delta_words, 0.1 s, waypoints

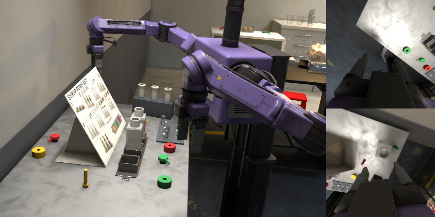R -289 491 1801, 0 100 0, -38 0 92, 74. L 106 442 941, 0 100 0, -38 0 92, 74. Base. Camera 705, 3 35 94, 100 -8 0

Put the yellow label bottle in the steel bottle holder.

R right 1 away 2 cw 1 L left 1 away 1 tipaway 0 B502500535
